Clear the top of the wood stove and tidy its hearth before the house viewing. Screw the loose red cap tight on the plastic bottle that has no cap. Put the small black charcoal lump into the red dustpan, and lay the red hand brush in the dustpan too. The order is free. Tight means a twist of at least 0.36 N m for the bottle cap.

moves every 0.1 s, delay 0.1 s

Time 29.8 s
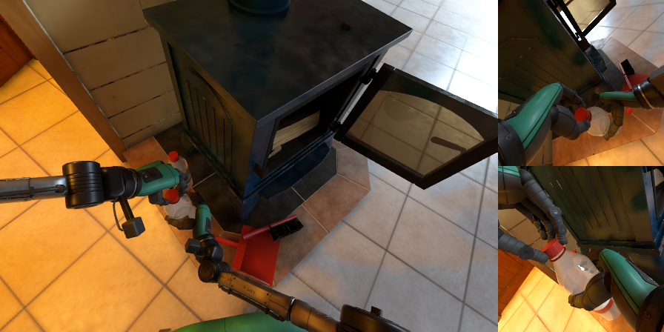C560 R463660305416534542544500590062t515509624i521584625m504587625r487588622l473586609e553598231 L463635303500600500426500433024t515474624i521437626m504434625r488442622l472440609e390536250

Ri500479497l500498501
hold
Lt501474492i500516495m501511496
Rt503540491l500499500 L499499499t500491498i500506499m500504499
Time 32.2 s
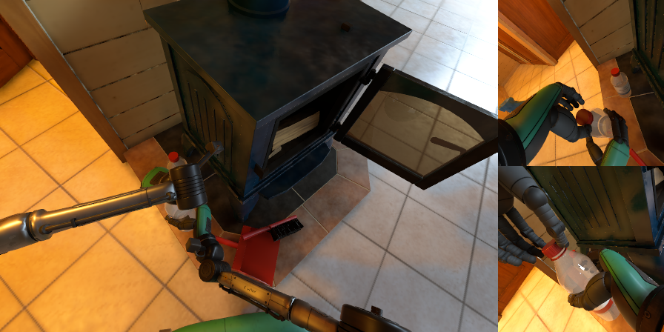C560 R463660305416534541544500590061t516509624i522585625m504587625r487588622l472586609e553598231 L462635305500600500586500449044t514483624i521424625m504423625r488423622l472421609e411570252

hold
Le504513489
L500499501e508525479
Le511530474
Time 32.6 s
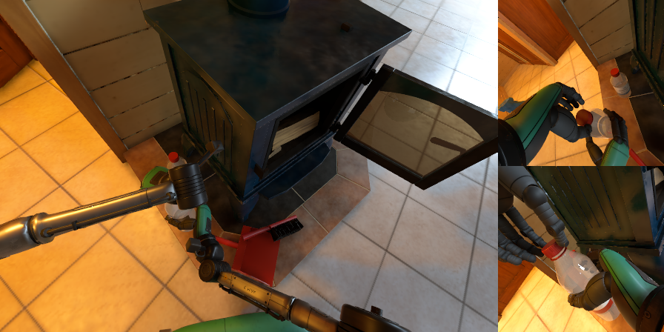C560 R463660305416534541544501590061t516509624i522585625m504587625r487588622l472586609e553598231 L462636305500600500586500449044t515483624i521424625m504423625r488423622l472421609e412571251

Le514529474
L499499500e517527473
L499499500501499500500e520526473
Le522524473
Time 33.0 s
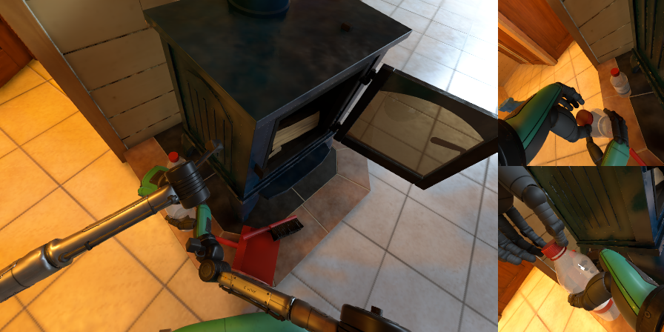C560 R463660305416534541544501590061t516509624i522585625m504587625r487588622l472586609e553598231 L462635306500600499586499449044t515483624i521424625m504423625r488423622l472421609e417583240

L500500500e525522474
L500499500501500501500t501500500e528520474
L499499500e531518474
L500500499i500505500m500505500r500505500l500504500e527514478
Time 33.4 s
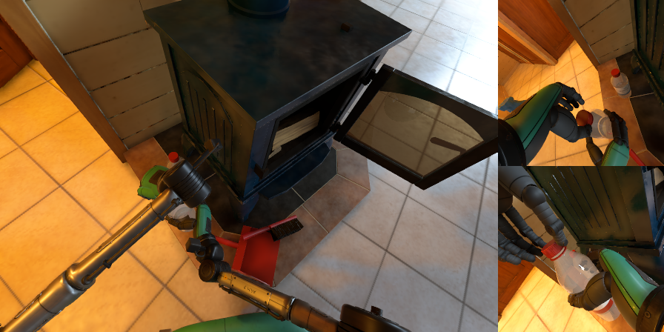C560 R463660305416534541544501590061t516509624i522585625m504587625r487588622l472586609e553598231 L462635305500600499586499449044t515483624i521424625m504423625r488423622l472421609e426592230

L502502499e516507488
L503502499i500505500r500505500l500504500e506502496
L503502499i500505500m500505500r500505500l500505500
L502501499i500505500r500505500
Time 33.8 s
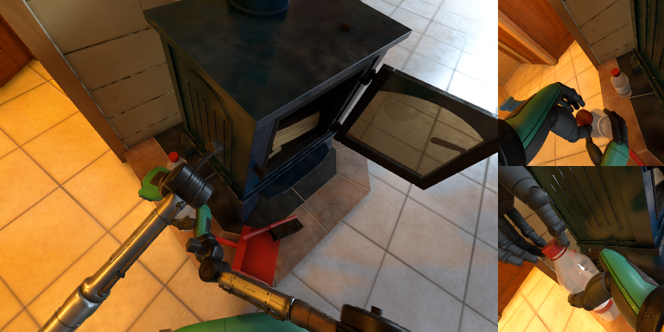C560 R463660305416534541544501590061t516509624i522585625m504587625r487588622l472586609e553598231 L463636305500600500586500449039t515483624i521429625m504428625r488429622l472426609e434596224

Li500505500m500504500r500505500l500505500
Rt501539491i498478497r502493499l501499500 L501500499500508500500i500506500m500505500r500505500l500505500
L501499499500523500500i500506500r500505500l500505500
L502499499500536500500i500506500m500505500r500505500l500506500
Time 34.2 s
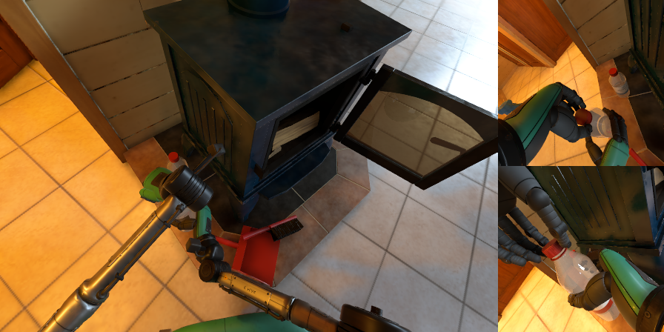C560 R463660305416534541544501590061t516509624i521585625m504587625r488588622l473586609e553598231 L463637305500600500582500443032t515483624i521436626m504434625r488435622l472432609e433595223

L502499498501542500500i500506499m500505500r500505500l500506500
L502500498501543500500i500501499m500505500r500505500l500506500e454484490
L502500497501543500500t499500500m500505500r500505500l500506500
L502500498500543500500m500505500r500506500l500506500e461480493
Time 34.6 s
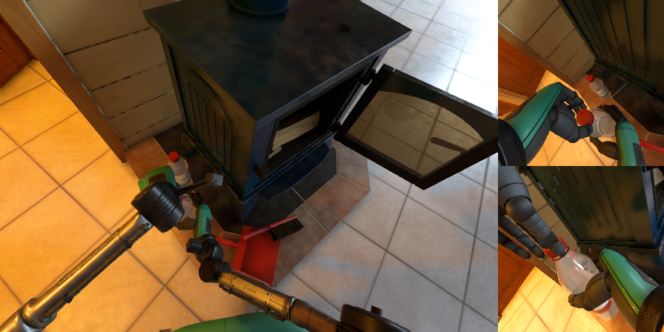C560 R463660305416534541544500590061t515509624i520585625m504587625r488588621l473585609e553598231 L464637305499600500538500408030t516484624i521438625m504440625r488441622l472439609e418591219

R500499500499500500500 L502499497500543500500t500485498i500507498m500502499r500503500l501502500
Ri500479498r500493500l500498500 L501499497500539499500t502471493i500515495m501504497
L500499498500531499500t503461487i499522492m501507496
L501499498500524499500t503465488i499524490m501508496
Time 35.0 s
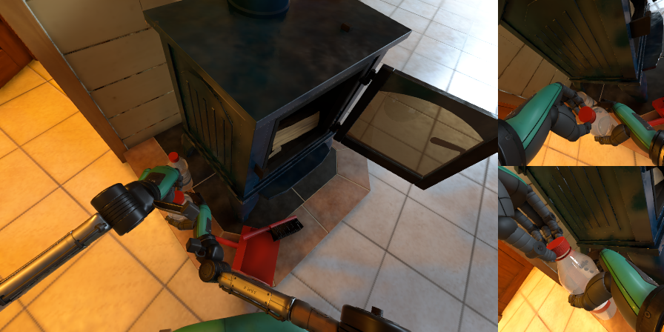C560 R463660305416534541544501590061t515509624i520584625m504587625r488588621l473585609e553598231 L464637304499600500483499401023t515477624i521436626m504443624r488445622l473443609e403583218

L501499498500521499500t504466488i499529489m500510496r500502500l500503500
Rl500498500 L500499498500520499500i499530488m500512495r500503500
L499499499500521500500t504466487l500503500
L500499499500521500500m501510495
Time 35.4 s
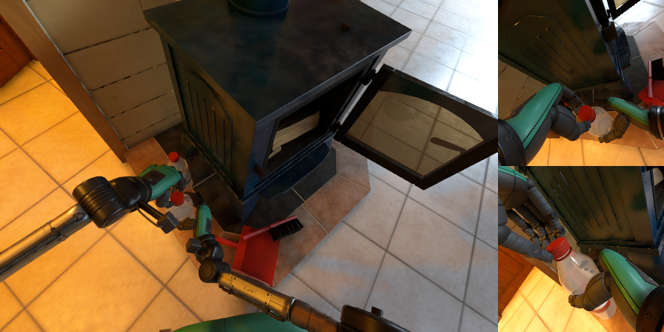C560 R463660305416534541544501590061t515509624i521584625m504587625r488588622l473584609e553598231 L464637304500600500455500411021t516476624i519435626m503444625r488447622l473445609e397577220

L500500498500521500500
Rr500494500l500497501 L500500498500520500500
L499500498500520500500
L499499498500521500500
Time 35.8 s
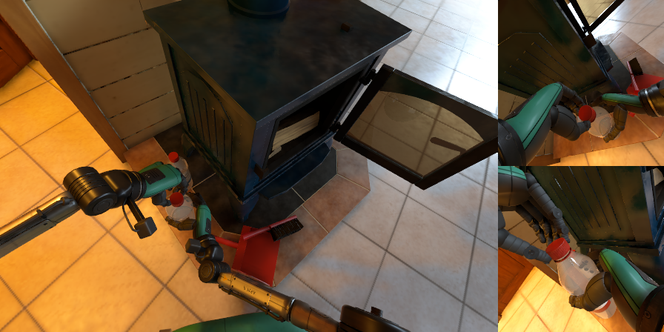C560 R463660305416534542544500590061t513509624i521583625m504587625r488588622l473584609e553598231 L464637304499600500432500427020t516475624i520435627m504444625r488448622l473446609e393572224

Rt505540491i499481498l500498500 L499500498499521500500i500531487m501509496
L499500498499521500500
L499500498499521500500
L499500498500517500500
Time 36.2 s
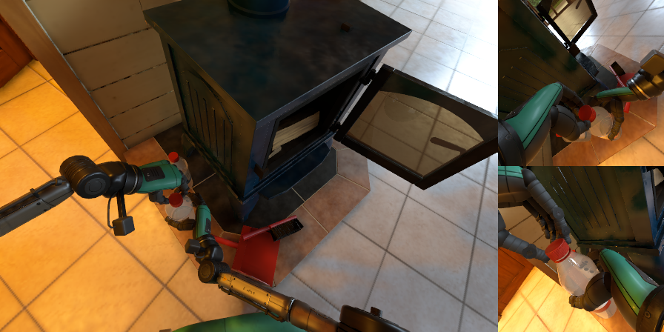C560 R463660305416534542544500590061t513509624i521583625m504587625r488588622l473584609e553598231 L464637303500600500414500450020t516475624i519435627m504444625r488448622l473446609e392569228

L499500498500510500500
Rt507540491m500488498l499497501 Lt502467488i501532486
hold
L500500498
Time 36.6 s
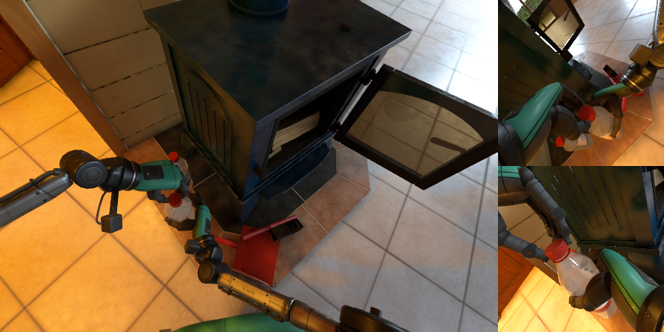C560 R463660305416534542544500590061t514508624i521583625m504586625r488588622l473584609e553598231 L464637303500600501408501461020t516475624i519435627m504444625r488448622l473446609e393568231

L500499500500500500500
Rl500499500
hold
L500500498
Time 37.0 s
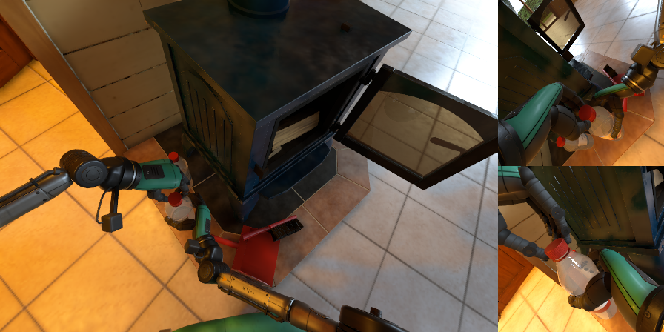C560 R463660305416534542544500590061t515508624i521583625m504586625r488587622l473584609e553598231 L464636304500600501408501461020t516475624i519435627m504444625r488448622l473446609e393568231

Lt500470490i500526490m501508496
L500500498499500500500t500486497i501514496m500504498
L500501497498500501500t500501500i501500500m500499500
Li501499500r500499500l500499500
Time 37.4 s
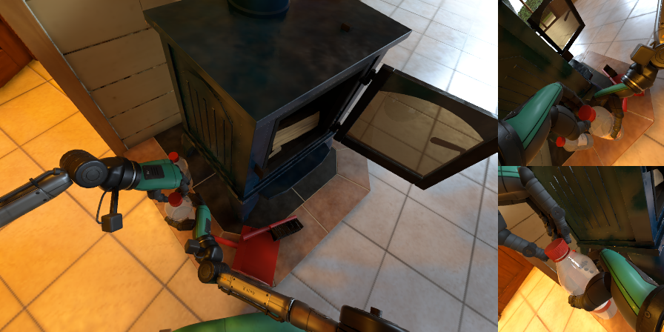C560 R463660305416534542544500590061t515508624i521583625m504586625r488587622l473584609e553598231 L464636304500600501408501460021t516475624i519434627m503444625r488448622l473446609e393568231

Lt500502500i499499500m500499500r500498500l500498500
L499500497499501500500t500502499i499500499m500499499r500497500l500497500
L499500498499502500500t500504500i500499499m500497499r500495500l500495500
L500500498499506500500t500507500i501494498m500487499r500490500l500486500
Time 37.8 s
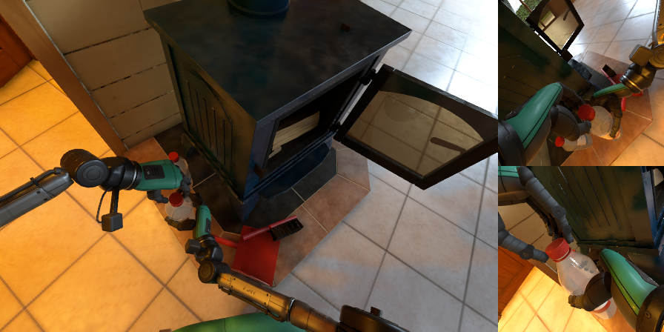C560 R463660305416534542544500590061t515509624i521583625m504586625r488587622l473584609e553598231 L464637303500600500408500461028t516477623i519429627m503440626r488446622l473444609e393568231

Rt506540491r499494500l500498500 L501500498499511500500t499510501i502490498m501481499r500478500l500483500
L501500498500515500500t499506501i502492498m501481499l500486500
L500500499500516500500t499501500i501497499m502486498l500489500
L500499500500512500500t500498500i500502500m501496500r500495500l500493500
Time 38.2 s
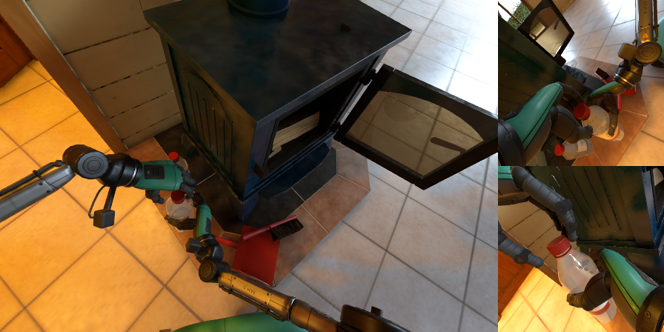C560 R463660305416534541544501590061t519510624i520584625m504586625r487586622l472583609e553598231 L464637303500600499403500476051t515486624i521419625m504420624r488425622l473426610e394568233

Rt500539492i500479498r500494499l501499500 Lm500503501
Lm499506502
hold
Rt498539491
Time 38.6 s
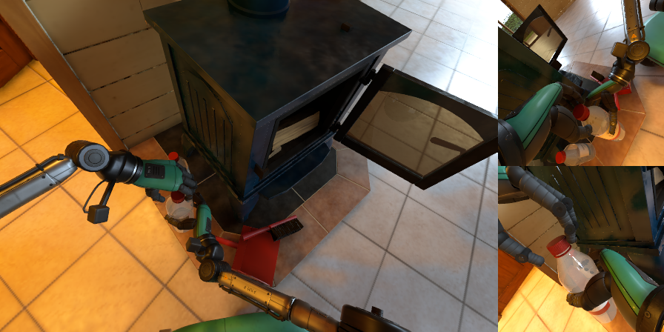C560 R463660305416534541544501590061t519510624i520584625m503586625r487586621l473582609e553598231 L464637303500600499401500484047t515484624i521422625m504421625r488422622l473421610e395569235

hold
R500499500e504498511
Re506496521 Li500501500
Rt498539492e506495526 L500500500
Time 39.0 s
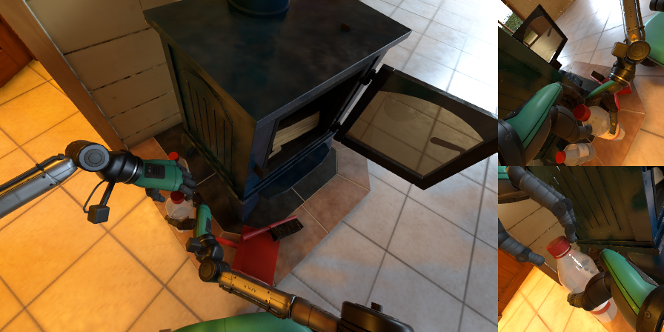C560 R463660305416534541544501590061t518510624i520584625m503587625r487587621l473583609e554598233 L464637303500600499401500484046t515484624i521422625m504422626r488422622l473421610e395569235

Re504494525 L500500500500501500500
Re502493526
Re501492526
Re499491525
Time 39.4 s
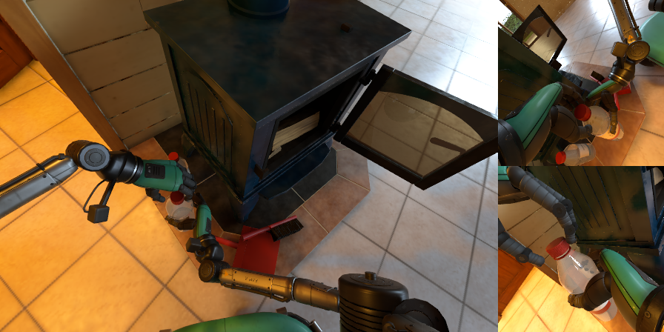C560 R463660305416534541544501590061t516509624i520584625m503587625r487587621l473583609e555596243 L464637303500600499401500484046t515484624i521423625m504422626r488422622l473421610e396569235

Re497490524
Re494489524
Re492489523
R500499501501500498500e494490519 L501500500
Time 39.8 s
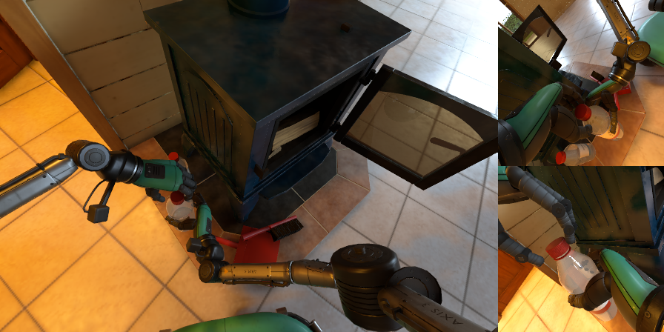C560 R463660305416534541544501590061t515509624i520584625m503587625r487587621l473583609e554592253 L464637303500600499401500484046t515484624i521423625m504422626r488422622l473421610e395569235

R502499501501500496500 L503501500
R504499501501500495500 L504501500
R505499501502500494500 L504500499
R505499502502499494500 L504500499
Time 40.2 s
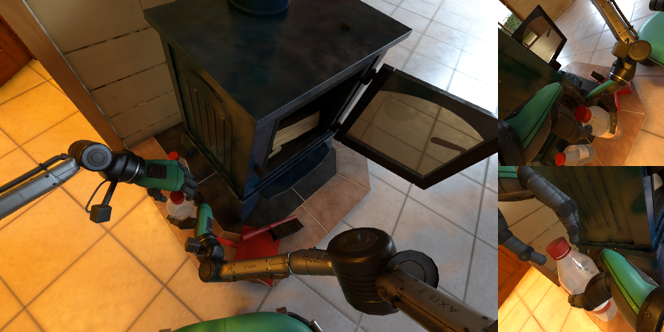C560 R465660305418538542545498589061t515509624i520584625m503587625r487587621l473583609e553589258 L465637303500600499401500484046t515484624i521423625m504422626r488422622l473421610e396569235

R504499501502499494500
R503499501501500496500 L502500500
L500500500
R501499500500500499500
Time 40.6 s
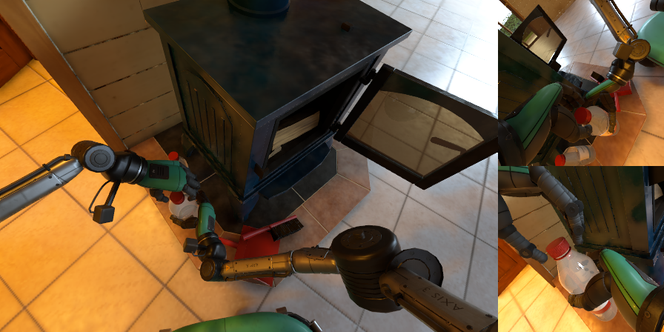C560 R466660306420543542544493590061t515509624i520584625m503587625r487587621l473583609e555589258 L466637303500600499401500484046t515484624i521423625m504422626r488422622l473421610e396569235

hold
R500499500t499539491r501494500
hold
hold
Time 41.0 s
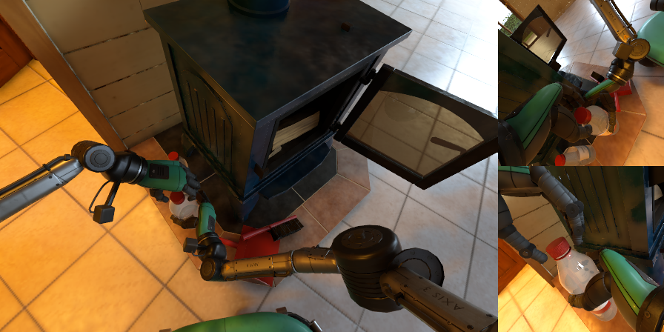C560 R466660306420543542544493590061t515509624i520584625m503587625r487587621l473583609e555589259 L466637303500600499401500484046t515484624i521423625m504422626r488422622l473421610e396569235

hold
R500498500
hold
hold
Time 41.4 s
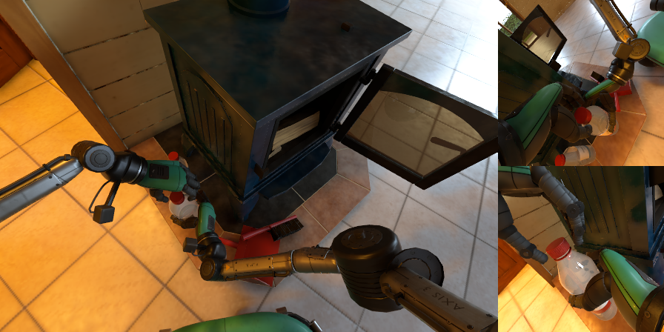C560 R466660306420543542544493590061t514509624i520584625m503587625r487587621l473584609e555588259 L466637303500600499401500484046t515484624i521423625m504422626r488422622l473421610e396569235

hold
Lt500495500i500504500m500506499r500506500l500503500
L500500500
Li500504500m500506500r500506500
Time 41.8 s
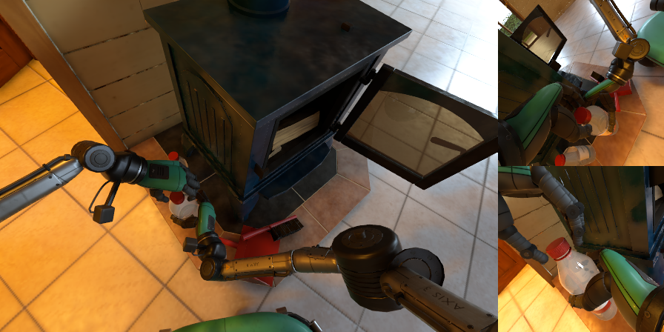C560 R466660306420543542544493590061t514509624i520584625m503587625r487587621l473584609e555588259 L466637303500600499401500484041t515482624i521425625m504425625r488425622l473422610e396569235

Lt500496500i500504500m500504500r500506500l500503500
Li500504500m500504500r500506500l500503500
Lt500496500i500504500m500505500r500506500l500503500
Lt500496500i500504500m500505500r500506500l500504500
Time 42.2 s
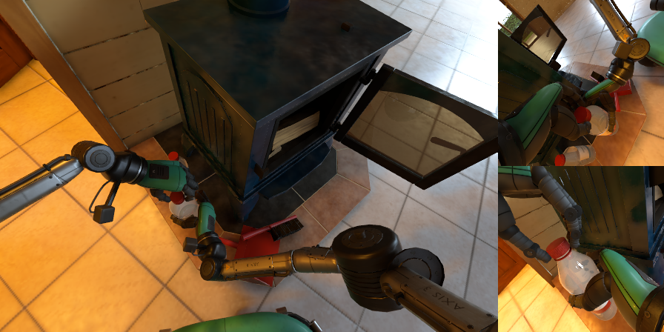C560 R466660306420543542544493590061t514509624i520584625m503587625r487588621l473584609e555588259 L466637303500600499401500484032t515478624i521430625m504431625r488433622l473426610e396569235

Lt500501500i500504500m500505500r500506500
Lm501500500r500506500l500504500
Li500504501r500506499l500505500
Lr500506499l500505500
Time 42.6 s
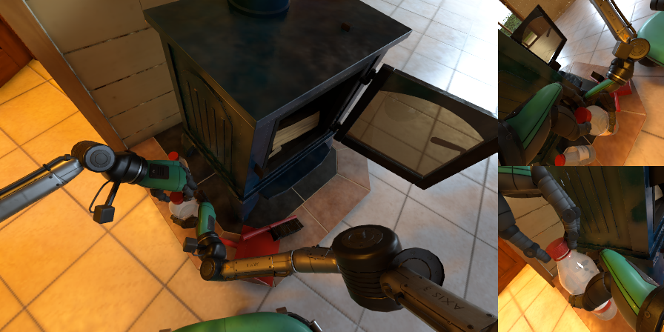C560 R466660306420543542544493590061t514509624i520584625m503587625r487588621l473584609e555588259 L466637303500600499401500484030t515479625i521434625m504434626r488440622l472430610e396569235

Lt500492499i500502499m500503499r500498500l500506500
Rt502539492i501480498l500497501 Lt501478495i500508497m500506498
Lt502476494i500509496m500507498
Lt502476493i500512496m500508498
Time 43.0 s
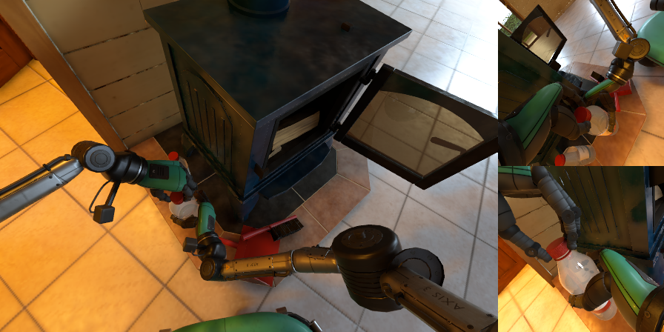C560 R466660306420543542544493590061t515509624i521584625m504587625r487588621l473584609e555588259 L466637303500600499401500484026t515475624i521435625m504434625r488440622l472437610e396569235

Rl500499500 Lt502475492i499514495m500509497
Lt502474492i499515496m500511497r500502500l500502500
Li499515495
hold
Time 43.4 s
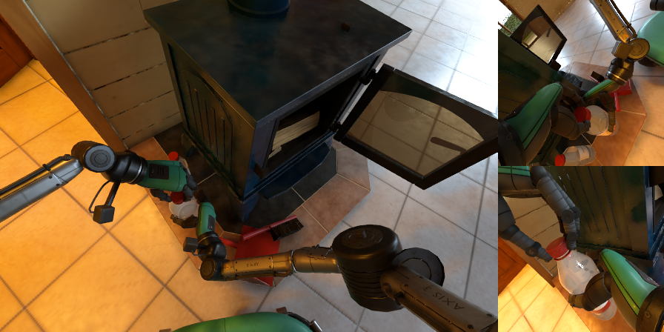C560 R466660306420543542544493590061t515509624i522584625m504587625r488588621l472584609e555588259 L466637303500600499401500484025t515475624i521435625m504434626r488440622l472438610e396569235

hold
hold
hold
L500500500500501501500
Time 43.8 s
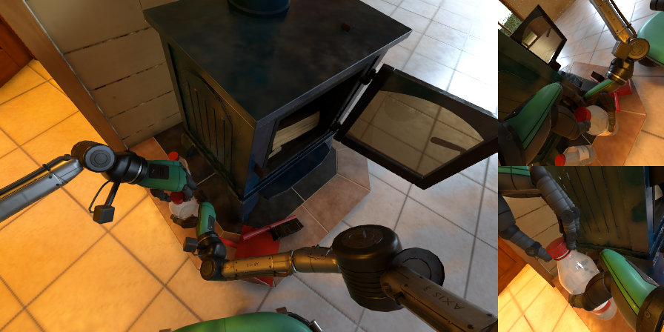C560 R466660306420543542544493590061t515509624i522584625m504587625r488588621l472584609e555588259 L466637303500600499401500485025t515475624i521435625m504434626r488441622l472439610e396569235

L500500500500503501500
Ri499480498l501498500 L500500500500504500500
L500500499500506500500
L500500499500508500500
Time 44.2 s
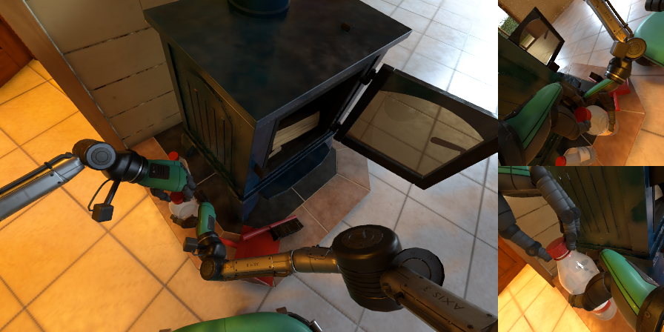C560 R466660306420543542544493590061t515509624i521584625m504587625r488588621l473584609e555588259 L466637303500600499401500489025t516475624i521435625m503435626r488441622l472439610e397569236

L501500499500510500500
L500500500500510500500t501470490i499517495m501510496
L500500500500511500500t500467487i499519494m501511495
L500500499500511500500t500464485i499521493m501512495
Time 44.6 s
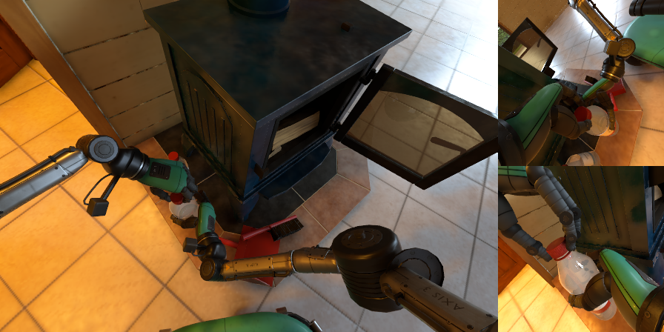C560 R466660306420543542544493590061t515509624i521584625m504587625r488588621l473584609e555589258 L466637303500600499400500502024t518474624i521434625m503435626r488441622l472439610e398570238

L500500499500510500500t499465485i500522492
L500500499500507500500t498466486
Lm502513494
hold
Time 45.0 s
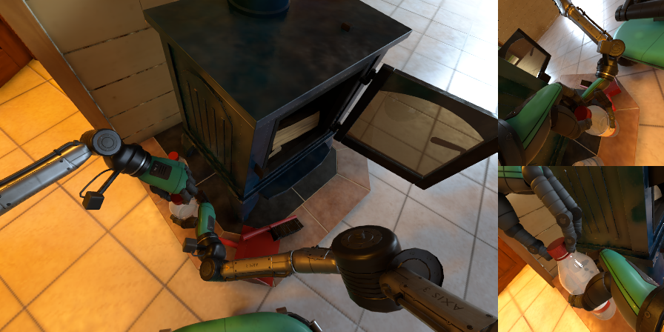C560 R466660306421543543544493589061t515509624i521584625m504587625r488587621l473584609e555589258 L466637303500600500401500513024t519473624i522434626m503435626r488441622l472439610e400570241

hold
L499500499500505501500t496466486m501513495
L499500498500509501500
L499500498500512500500
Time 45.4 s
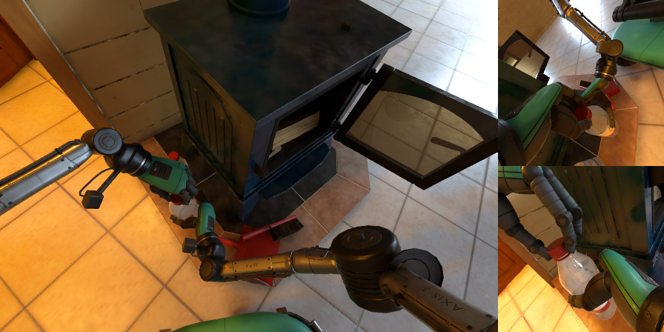C560 R466660306421543543544493589061t515509624i521583625m504587625r488587621l473584609e555589258 L465637303500600500401500517024t519473624i522434626m504434625r488441622l472439610e401570241

L499500499499511500500
L500500500499508500500
Lt495467486m501514494
hold
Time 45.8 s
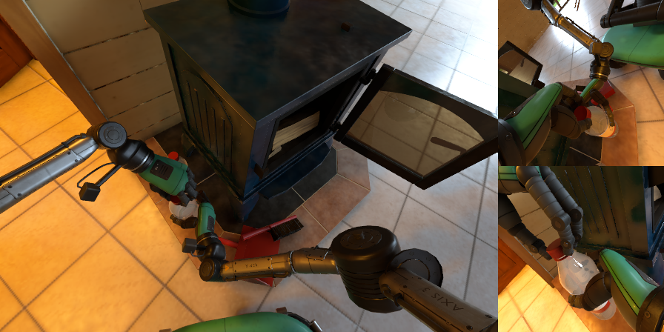C560 R466660306421543543544493589061t515509624i521583625m504587625r487587621l473584609e555589258 L465637302500600499404500529023t520473624i523435626m504434626r488441622l472439610e403570244

hold
L499500499501506500500t494467486
L499500499501511500500
L499500499500514500500
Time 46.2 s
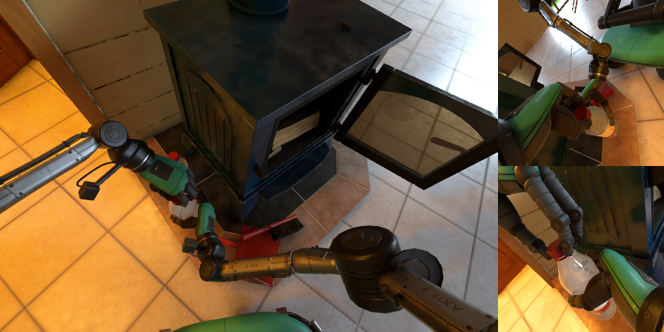C560 R466660306421543543544493589061t515509624i521583625m504587625r487587621l473584609e555589258 L465637302500600500405500533023t519472624i523435626m503434625r488441622l472439610e403570244

L500500499499514501500t492467486m502515494
L500500499500510501500
hold
hold
